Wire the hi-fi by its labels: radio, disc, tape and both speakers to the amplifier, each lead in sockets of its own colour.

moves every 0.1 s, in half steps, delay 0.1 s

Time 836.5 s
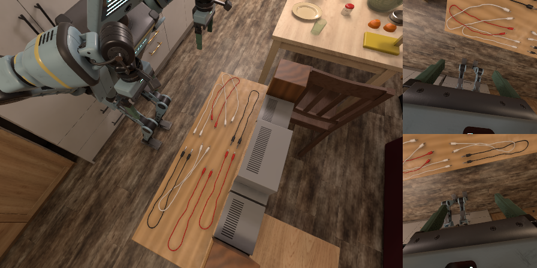C564 R449623338501600500462500408110e373581324 L497631426500600500463500407110e491596500

hold
R500494500 L500494500e508510498
R498480501e496480505 L498480501e518520491
R498466501e495464508 L498466501e521516485
R498454501499500498500e496456509 L500454500499500498500e516506481
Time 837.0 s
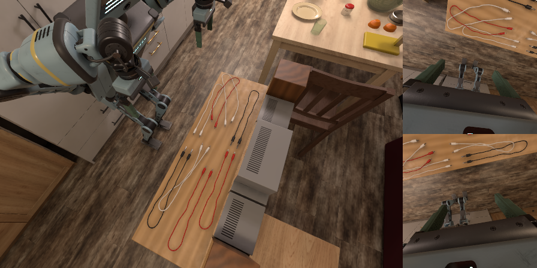C564 R449619338501600500462500408110e373577325 L497627426500600500462500407110e493599499

R500448500e497454511 L500448500e511496479
R500454500e500456507 L500454500e507488484
R500456500e499456505 L500456500e502480487
R500458500e499456505 L500458500e499472491
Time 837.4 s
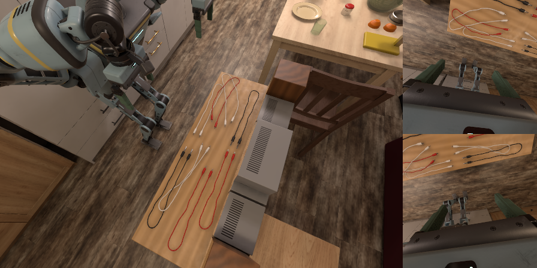C564 R449608338502600499462500408110e372567327 L497616426500600499463499407110e495596495

R500460500e499456505 L500460500e495464496
R500464500e500458504 L500464500e495462499
R502474499e501462502 L502476499501500502500e497468502
R503492498501500502500e503478498 Le498482501
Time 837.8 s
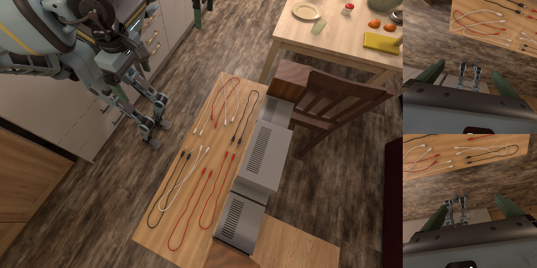C564 R448600338502600499462500408110e372557327 L497608426500600500463500407110e494589495

L502502499
L502504499
L500498500
hold
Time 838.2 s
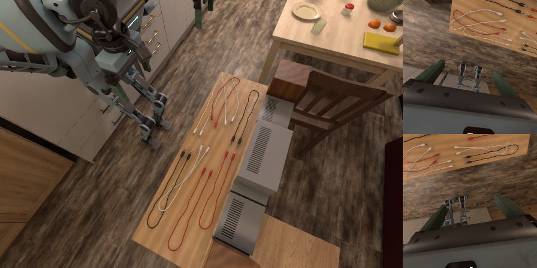C564 R449600338501600500462500408110e372557327 L497609426500600500463500407110e494588495

hold
B501498500
B504493499
B507487498
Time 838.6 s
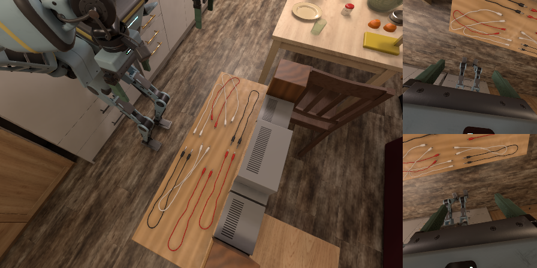C564 R449600337501600499462500408110e372557326 L497609425500600500462499407110e494588494

R501502495 B510482497
B513478497
B516474496
B517471495
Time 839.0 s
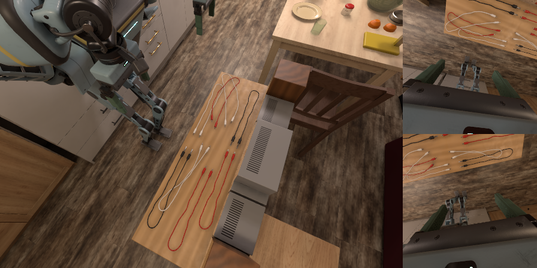C564 R449600325501600500461500408110e373557315 L499609413500600500461500408110e496588482

B519468495
B520466495
B520464495
B521463495
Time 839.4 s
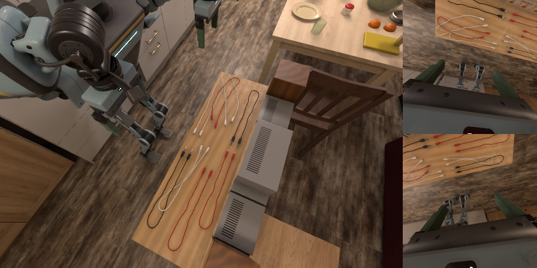C564 R450600307501600500459500409110e373557298 L500609394500600500460500408110e499588463

B521464495
B520465494
B519467495
B518470495
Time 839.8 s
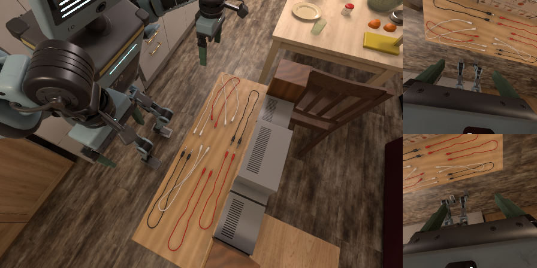C564 R450600288501600500458500409110e373557281 L502609374500600500459500409110e501588443

B516473496
B513477497
B511481497
B508486498
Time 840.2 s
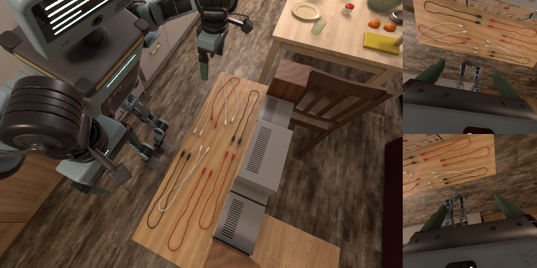C564 R450600275501600500457500410110e373557269 L503609360500600500458500409110e503588430

B505491499
hold
hold
hold
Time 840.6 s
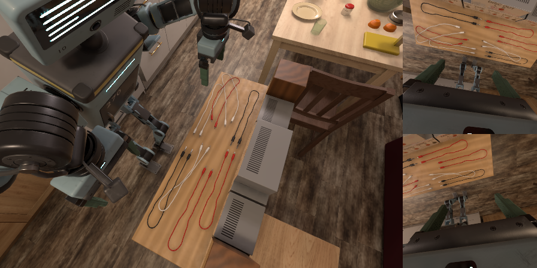C564 R450600272501600500457500410110e373557266 L503609358500600500457500410110e503588427

hold
hold
hold
hold
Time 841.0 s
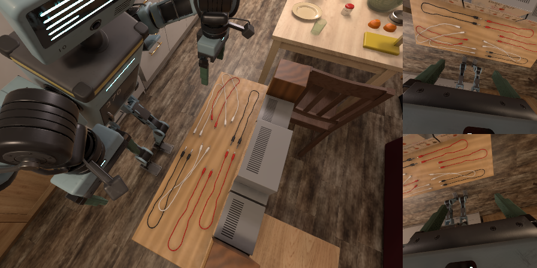C564 R450600272501600500457500410110e373557266 L503609358500600500457500410110e503588427

R498498497501500497500
R495496493502502496500
R492496488503502493500
R489496484504504492500
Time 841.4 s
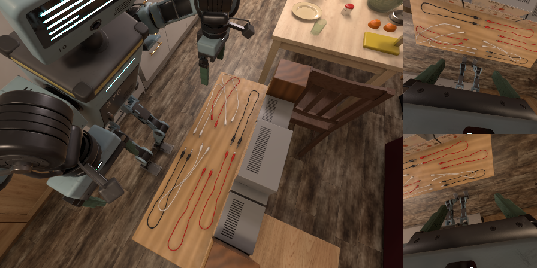C564 R449599271504600501456502410110e370558265 L503609358500600500457500410110e503588427

R486494480505504489500e469512490
R487492477507504485500e462514490
R484492477509504484500e459520487
R482494474508504483500e456526482
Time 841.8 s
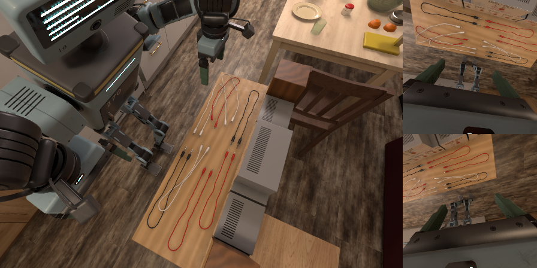C564 R445598266514599506454511412110e362561262 L503609358500600500457500410110e503588427

R481494472508504480500e452532480
R481496472511504478500e450538481
R482498474513504477500e449544479
R482498474512504475500e451550478
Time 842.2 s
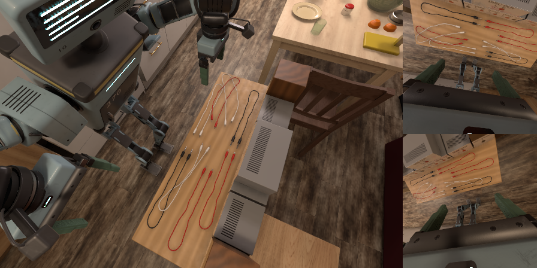C564 R441597260530594513454526415110e351570258 L503609358500600500457500410110e503588427

R486498476513502474500e453558477
R488504479515500473500e457566476
R492504481516498470500e460572477
R497504485517498469500e467580477
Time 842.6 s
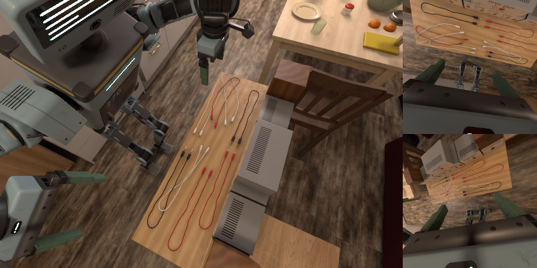C564 R439597255550584522462545419110e342584252 L503609358500600500457500410110e503588427

R503504493517496469500e477584477
R510504500518494466500e487586477
R517500508517492464500e499590477
R523498516517488464500e513594477
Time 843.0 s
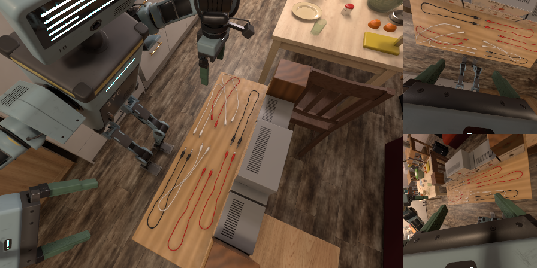C564 R440597255568564535479563425110e339603247 L503608358500600500457500410110e503588427

R530494523517486464500e522592480
R534488532517484464500e535590481
R538482542517482464500e549586483
R545478554514478464500e569584484
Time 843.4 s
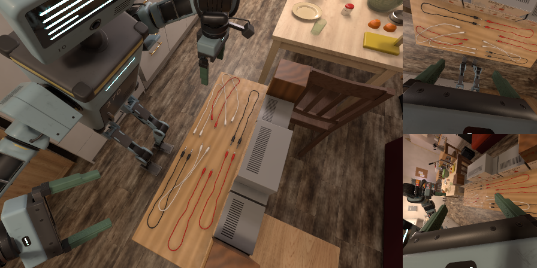C564 R447595262577539551507574433110e346623243 L503609358500600500457500410110e503588427

R552486559509476467500e577572488
R561510557497476475500
R568544546485480486500
R567570534477484494500e559524498
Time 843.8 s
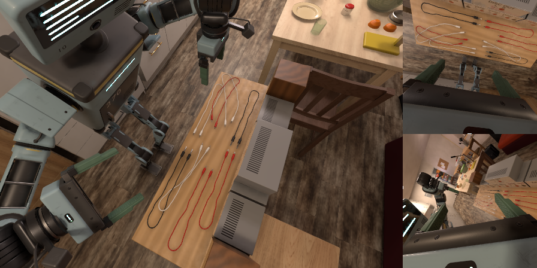C564 R461597273573526563532570435110e364635241 L503609358500600500457500410110e503588427

R561584528473484499500e546510500
R555586530471484503500e546504500
R552586533470484502500e544504501
R547586533470482502500e543504502
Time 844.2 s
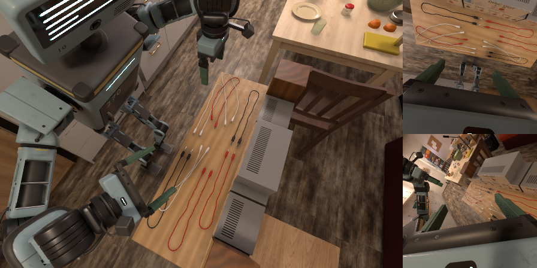C564 R473616280565540565540554426110e374637241 L503609358500600500457500410110e503588427

R541582535468480503500e546498503
R534580535468480503500e544496504
R529578536468480500500e539496504
R525574533470478502500e539494504
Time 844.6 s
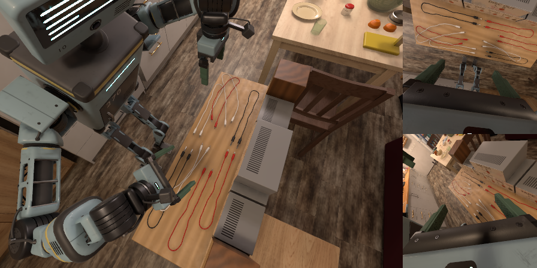C564 R481634288554556563552536423110e384637242 L503608358500600500457500410110e503588427

R520570530470478502500e541494506
R518564526471478500500e535490505
R514560524471478500500e532488505
R511556519474480501500e531490506
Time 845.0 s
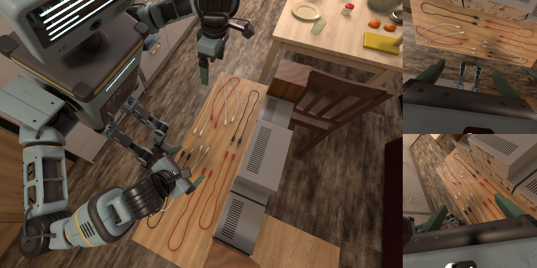C564 R485649294543570557565520426110e392635243 L503609358500600500457500410110e503588427

R509552516475482503500e528490505
R506548513477482501500e526492506
R504542509478482500500e521490505
R503536508481484501500e518490505
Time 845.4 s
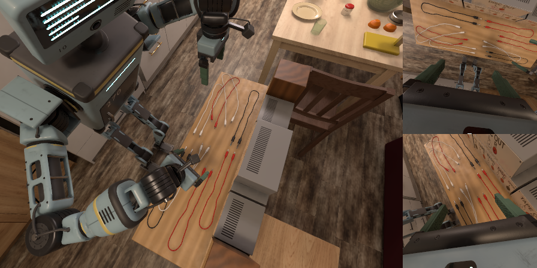C564 R487660298535580549574508434110e398633245 L503608358500600500457500410110e503588427

R502532506484488501500e518494505
R501528504487490502500e514494503
R499522503488490501500e511492502
R501516502490492500500e509494503
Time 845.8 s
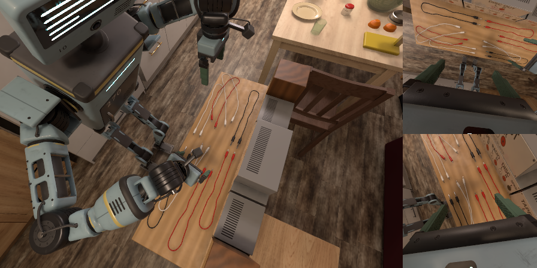C564 R487666299530585543580502440110e401632245 L503609358500600500457500410110e503588427

R500510500493494500500e507496503
R500506500e503498501
R500502500
hold
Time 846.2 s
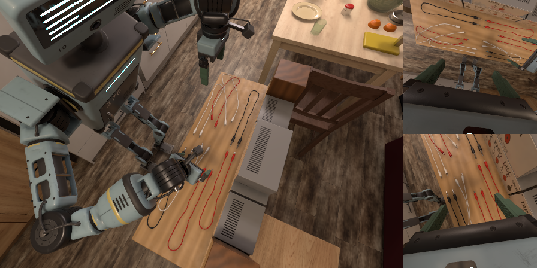C564 R487668299529587541582500442110e402631246 L503609358500600500457500410110e503588427

hold
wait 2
L499502498498500501500
L494502495496498505500
L489504491494498509500
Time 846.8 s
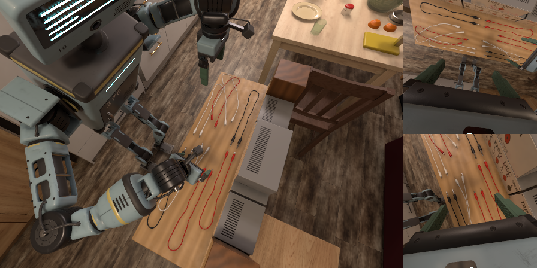C564 R487667299529587541582500442110e402631246 L502609357498600498458498409110e503589427

L484506487491496511500e502502506
L479506483487496514500e502502511
L472504480487494516500e502504511
L467504477486492522500e504510509
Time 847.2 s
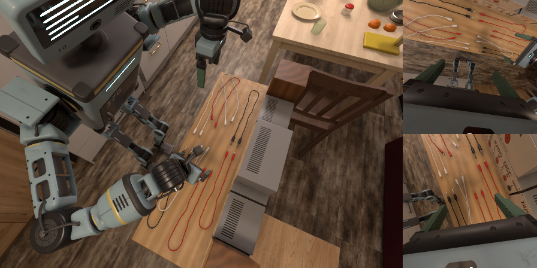C564 R487667299529587541582500442110e402631246 L497610354488599490462486409110e504589428

L463502474482490527500e506512508
L459496472480488531500e506514513
L454492471481486535500e506514515
L450486469481484540500e506516515
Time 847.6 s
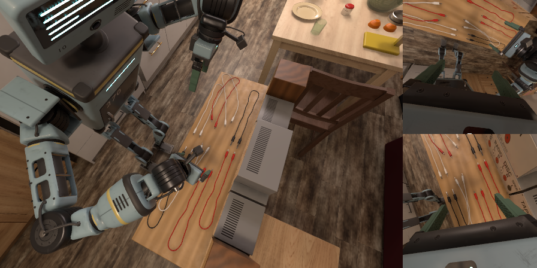C564 R487667299529587541582500442110e402631246 L488609348468591475476466409110e505592431

L450478469481480547500e505514518
L451468468482478551500e505514518
L452456470483476556500e506520520
L456448472485474559500e507522517
